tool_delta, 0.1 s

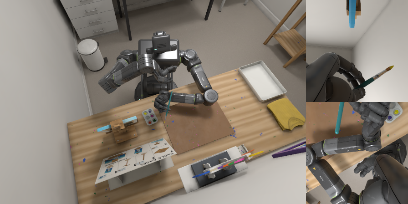R 105 788 552, 81 33 49, -22 94 -26, 72, tips 15 3 124, 24 90 126, 6 90 125, -10 41 66, -21 40 59. L 73 857 363, 49 -57 -66, 85 49 20, 4, tips 15 -37 125, 24 -57 125, 6 -57 125, -10 -43 56, -22 -42 51. Base. Camera 1145, -1 90 43, 100 1 0

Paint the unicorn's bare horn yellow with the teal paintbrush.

R503500502500500500501t500499500i500500500m500500500l500500500 L501502501500500500496t501490497i499505498m500504498r500501500l500500500 B497494500
